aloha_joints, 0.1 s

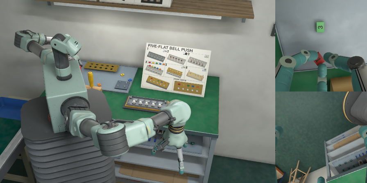R joints -17 118 19 108 -94 98 86, 383 -437 277, 0 0 -100, 0 100 0, 142, tips 0 -82 147, 71 41 147, -71 41 147. L joints 79 128 -100 114 -111 76 -37, 117 614 77, 11 0 -99, 99 -3 11, 16, tips 0 14 145, 15 -7 147, -16 -7 147. Torso joints 350. Base. Camera -16 -1226 1254, 24 76 -60, 96 -30 0
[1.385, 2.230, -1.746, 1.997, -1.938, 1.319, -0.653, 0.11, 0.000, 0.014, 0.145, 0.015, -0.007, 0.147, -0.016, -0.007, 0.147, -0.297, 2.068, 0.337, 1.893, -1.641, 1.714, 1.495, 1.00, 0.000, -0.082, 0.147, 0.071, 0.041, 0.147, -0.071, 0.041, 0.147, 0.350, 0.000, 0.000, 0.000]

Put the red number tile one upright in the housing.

[1.426, 2.117, -1.730, 2.144, -2.069, 1.400, -0.247, 0.01, 0.000, 0.014, 0.145, 0.010, -0.006, 0.145, -0.011, -0.006, 0.144, -0.296, 2.066, 0.336, 1.895, -1.641, 1.713, 1.496, 1.00, 0.000, -0.082, 0.147, 0.071, 0.041, 0.147, -0.071, 0.041, 0.147, 0.350, 0.000, 0.000, 0.000]
